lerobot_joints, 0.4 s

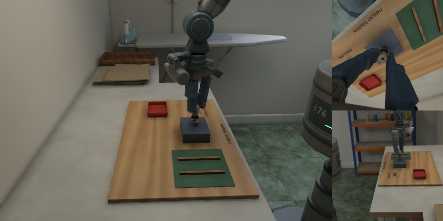R joints 12 44 101 0 34 53, 582 -112 112, 1 0 -100, 90 43 1, 23. Torso joints 253. Camera 874 569 472, -26 -86 -45, -96 29 -1
{"j1.pos": 11.5, "j2.pos": 43.6, "j3.pos": 101.2, "j4.pos": 0.1, "j5.pos": 34.4, "j6.pos": 52.9, "grip.pos": 26, "t1.pos": 252.6}

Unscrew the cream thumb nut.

{"j1.pos": 11.0, "j2.pos": 43.0, "j3.pos": 102.6, "j4.pos": -0.1, "j5.pos": 34.0, "j6.pos": 1.8, "grip.pos": 1, "t1.pos": 252.5}
